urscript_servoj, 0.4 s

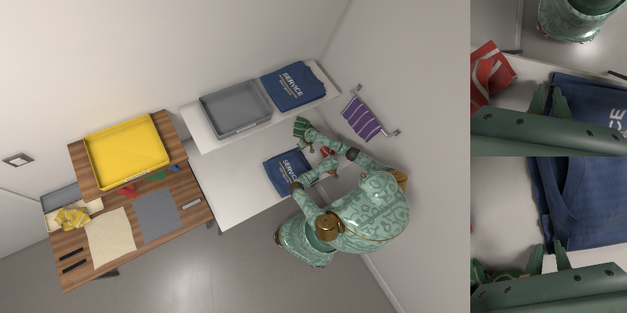R joints 61 12 -51 68 84 -119 -98, 576 -116 771, 0 1 -100, 5 100 1, 23. L joints 62 -6 -82 88 93 -122 -53, 358 -109 773, -1 0 -100, 5 100 0, 18. Torso joints 267. Base. Camera 224 781 2344, 31 -26 -92, -50 -86 7
servoj([1.0720, 0.2060, -0.8861, 1.1797, 1.4706, -2.0818, -1.7102]) # right
rq_move(203) # right
servoj([1.0819, -0.1115, -1.4376, 1.5286, 1.6212, -2.1244, -0.9199]) # left
rq_move(212) # left
set_torso([0.267])
set_base([0.000, 0.000, 0.0000])

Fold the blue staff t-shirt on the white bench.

servoj([1.0681, 0.2177, -0.8828, 1.1865, 1.4734, -2.0814, -1.7165]) # right
rq_move(210) # right
servoj([1.0794, -0.1220, -1.4359, 1.5179, 1.6133, -2.1216, -0.9225]) # left
